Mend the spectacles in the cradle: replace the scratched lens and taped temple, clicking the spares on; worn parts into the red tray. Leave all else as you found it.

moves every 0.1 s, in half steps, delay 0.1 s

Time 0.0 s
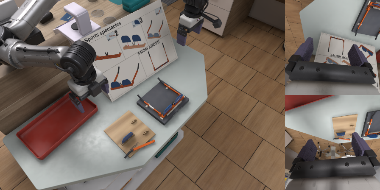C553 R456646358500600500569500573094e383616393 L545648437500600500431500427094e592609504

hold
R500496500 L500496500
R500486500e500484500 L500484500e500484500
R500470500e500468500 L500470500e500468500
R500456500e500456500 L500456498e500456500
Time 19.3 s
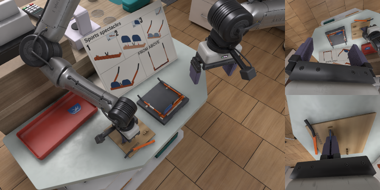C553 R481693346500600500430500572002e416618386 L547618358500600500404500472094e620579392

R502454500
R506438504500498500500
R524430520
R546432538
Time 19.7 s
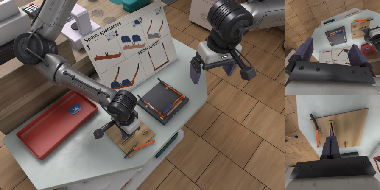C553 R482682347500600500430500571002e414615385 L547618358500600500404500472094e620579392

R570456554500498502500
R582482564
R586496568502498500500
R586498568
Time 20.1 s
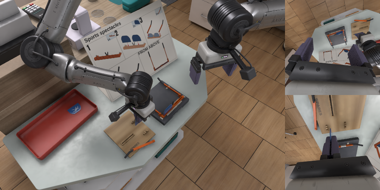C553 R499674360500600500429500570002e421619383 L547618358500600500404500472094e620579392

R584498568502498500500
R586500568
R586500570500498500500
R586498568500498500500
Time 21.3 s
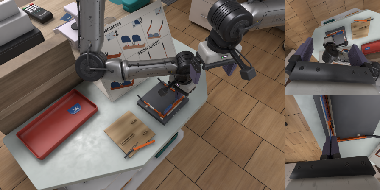C553 R535684388499600501427499568002e453636388 L547618358500600500404500472094e620579392

R500502500
R500500498
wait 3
R500504500
R498510500
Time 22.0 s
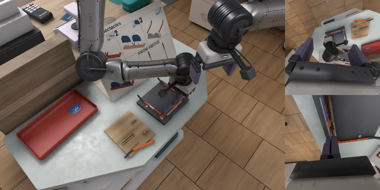C553 R535685388500600501427499568002e453636389 L547618358500600500404500472094e620579392

R498510502
R500506500
R500502498
R498502498
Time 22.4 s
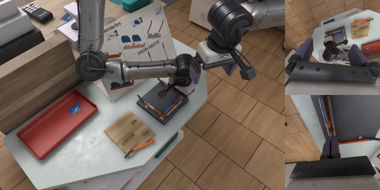C553 R535687388499600501427499568002e453637389 L547618358500600500404500472094e620579392

R498502498
R498504500
R500506500
R500506502
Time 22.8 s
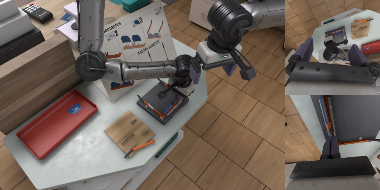C553 R534687387500600501427499568002e453637389 L547618358500600500404500472094e620579392

R502504502
hold
hold
hold
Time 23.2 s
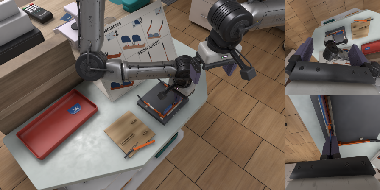C553 R535688388500600501427499568002e453637389 L547618358500600500404500472094e620579392

R498504500
R498508500
R496514502
R496518502
R494520502
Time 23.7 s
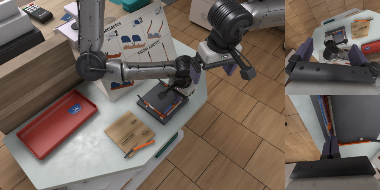C553 R535688388500600501427499568002e453637389 L547618358500600500404500472094e620579392

hold
hold
R500500502
R500498502500500500514
R500500500500500500500
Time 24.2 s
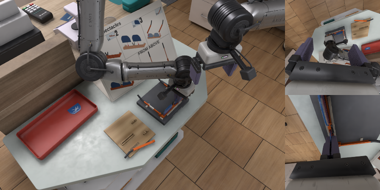C553 R534688388500600501427499568002e453637389 L547618358500600500404500472094e620580392

hold
hold
hold
hold
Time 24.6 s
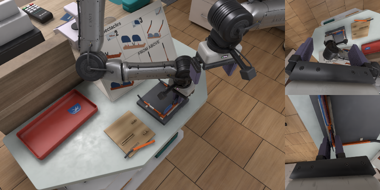C553 R534689388500600501427499568016e453637389 L547618358500600500404500472094e620579392

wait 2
R500476500500496500500
R498456500500490500500
R494454498500478500500
R488468496500466500503
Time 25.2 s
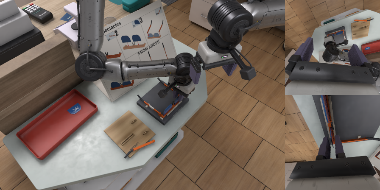C553 R534684388500600501425499566016e453636388 L547618358500600500404500472094e620579392

R480480494500460500500
R474490490500460500500
R470498490500460500500
R470502490500460500500
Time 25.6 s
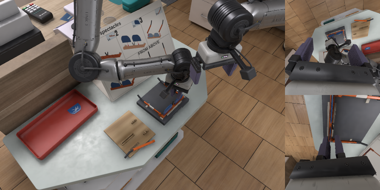C553 R531679387499600501410499544018e449631383 L547618358500600500404500472094e620579392

R470504492500460500500
R470504490500460500500
R470504490500460500500
R470504490500460500500
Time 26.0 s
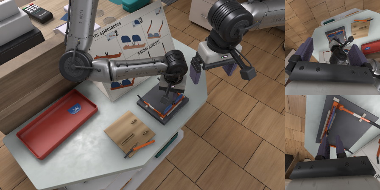C553 R524680385499600500401499516019e443627379 L547618358500600500404500472094e620579392

R470506492500460500500
R470504492500460500500
R470504490500460500500
R470504490500460500500
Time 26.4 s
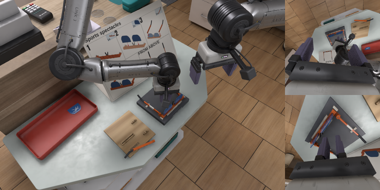C553 R518681383500600500401499487019e438622376 L547618358500600500404500472094e620579392

R470506490500460500500
R470508490502460500500
R472508490502460500500
R472512492500462500500
